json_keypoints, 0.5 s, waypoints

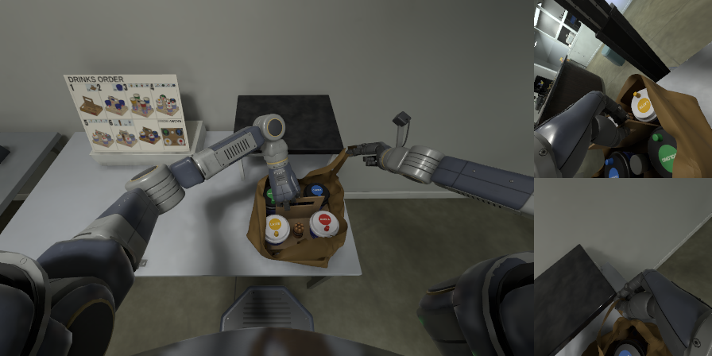R 546 -277 257, 45 66 -60, 60 -72 -34, 0, tips 17 43 125, 24 51 125, 6 44 124, -10 43 56, -22 42 51. L 398 -55 192, 4 -22 -97, 99 14 0, 0, tips 12 -38 124, 25 -50 125, 6 -51 125, -10 -43 56, -22 -42 51. Base. Head 0 56. Camera 105 -3 763, 56 0 -83, 0 -100 0
{"right": {"points": [492.0, -356.6, 329.8, 539.7, -270.2, 260.6, 551.7, -284.7, 253.8], "thumb": [17.1, 43.3, 125.2], "index": [24.2, 50.8, 125.5], "middle": [5.8, 44.0, 123.7], "ring": [-10.3, 43.3, 56.0], "little": [-21.9, 41.5, 51.1]}, "left": {"points": [393.8, -27.9, 308.9, 407.9, -53.1, 192.0, 388.1, -56.0, 192.0], "thumb": [12.1, -38.3, 123.8], "index": [24.7, -49.7, 124.8], "middle": [6.3, -51.3, 124.7], "ring": [-10.1, -43.3, 55.7], "little": [-21.9, -41.8, 51.1]}, "base": [0.0, 0.0, 0.000], "head": [0.000, 0.977]}

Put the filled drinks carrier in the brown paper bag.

{"right": {"points": [491.8, -356.0, 332.5, 539.2, -269.5, 263.4, 551.6, -284.4, 256.4], "thumb": [20.8, 85.2, 100.9], "index": [17.6, 30.7, 115.1], "middle": [2.9, 28.2, 112.4], "ring": [-10.7, 43.0, 55.5], "little": [-21.2, 40.6, 51.7]}, "left": {"points": [393.0, -26.3, 303.3, 406.8, -50.3, 186.1, 387.0, -53.2, 186.1], "thumb": [21.7, -76.6, 102.7], "index": [17.8, -32.0, 115.6], "middle": [4.9, -34.0, 114.4], "ring": [-10.4, -42.8, 55.8], "little": [-21.2, -41.0, 51.9]}}
